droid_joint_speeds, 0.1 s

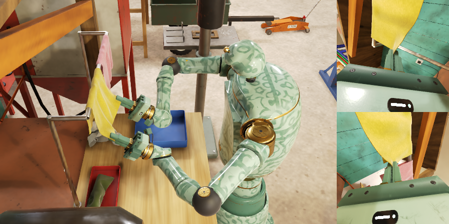R joints 99 6 -108 94 9 -119 56, 599 26 374, 85 1 53, -53 0 85, 2. L joints 90 52 -100 116 -21 -90 51, 599 230 365, 85 0 53, 53 0 -85, 2. Torso joints 331. Base. Camera 403 1072 1235, 0 -75 -66, -100 1 0

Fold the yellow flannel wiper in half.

[-0.05, 0.09, 0.46, 0.51, 0.61, -0.23, -0.46, 1.00, 0.21, 0.26, 0.15, 0.62, 0.86, 0.08, -0.60, 1.00, 0.000, 0.000, 0.000, 0.00]
